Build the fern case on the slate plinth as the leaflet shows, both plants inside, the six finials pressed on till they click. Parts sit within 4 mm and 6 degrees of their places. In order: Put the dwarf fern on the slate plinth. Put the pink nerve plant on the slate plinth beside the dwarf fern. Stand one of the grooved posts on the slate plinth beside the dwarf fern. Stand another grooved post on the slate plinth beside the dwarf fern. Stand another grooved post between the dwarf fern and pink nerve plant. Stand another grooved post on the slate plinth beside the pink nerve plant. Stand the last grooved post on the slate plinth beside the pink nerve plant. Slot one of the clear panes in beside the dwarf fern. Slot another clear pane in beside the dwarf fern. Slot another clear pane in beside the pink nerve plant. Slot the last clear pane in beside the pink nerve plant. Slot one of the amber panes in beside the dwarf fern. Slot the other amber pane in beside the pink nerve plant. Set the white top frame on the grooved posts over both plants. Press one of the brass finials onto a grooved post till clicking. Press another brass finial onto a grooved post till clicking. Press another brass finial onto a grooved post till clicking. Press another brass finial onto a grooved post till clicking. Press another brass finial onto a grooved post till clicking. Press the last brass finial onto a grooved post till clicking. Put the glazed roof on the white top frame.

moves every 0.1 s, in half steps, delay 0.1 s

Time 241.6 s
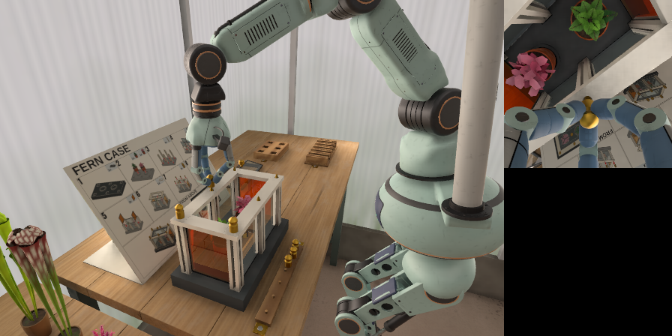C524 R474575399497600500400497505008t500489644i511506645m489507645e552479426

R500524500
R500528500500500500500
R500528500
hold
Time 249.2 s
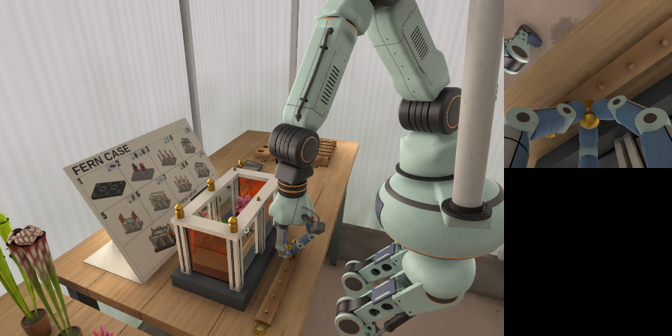C524 R519609380500600500400500505008t500490644i511506645m489507645e558477414

R498420500
R490408503
R483408509
R473412512
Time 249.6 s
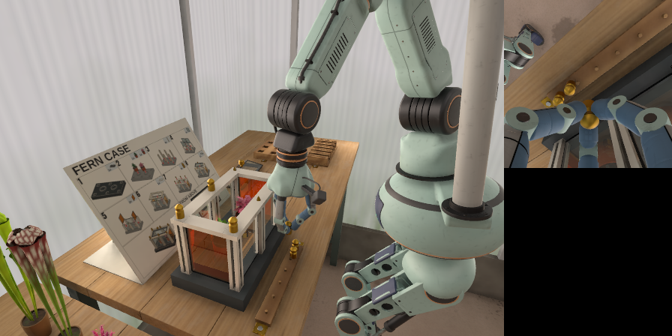C524 R518592380500600500400500505008t500490644i511506645m489507645e566470419

R465412515
R458418518502500500500
R452424522502500502500
R450444522
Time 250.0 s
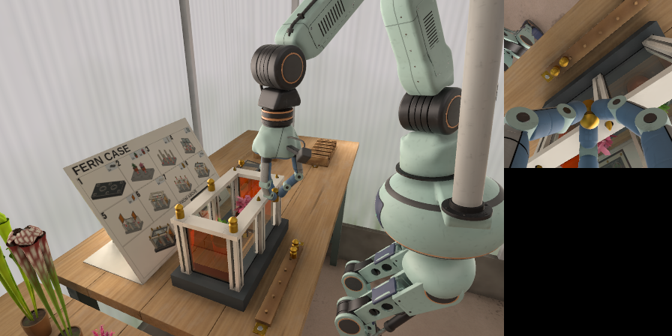C524 R509573384500600500400500505008t500490644i511506645m489507645e571465424

R456468520
R475500512
R492522503
R500520500
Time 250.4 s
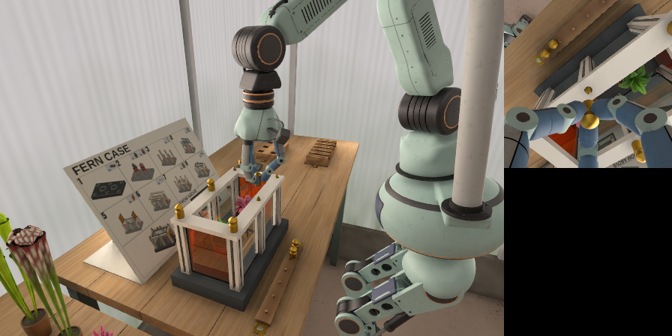C524 R502568387500600500400500505008t500490644i511506645m489507645e570466426

hold
hold
hold
R500512500502500502500
R502522500502500504500
